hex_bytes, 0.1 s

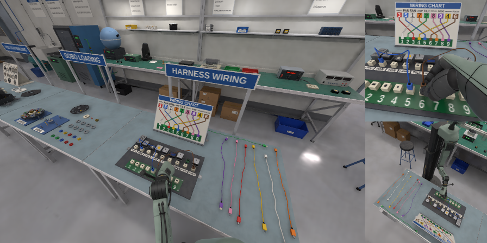R -144 732 420, -45 83 32, 56 -1 83, 0, tips 20 45 149, 22 70 151, 8 54 76, -13 52 67. Base. Head -49 39. Camera 1585, 0 63 78, 100 0 0

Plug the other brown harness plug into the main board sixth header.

800800800800800800FFF800800800800800800800800800800800800800800800800800
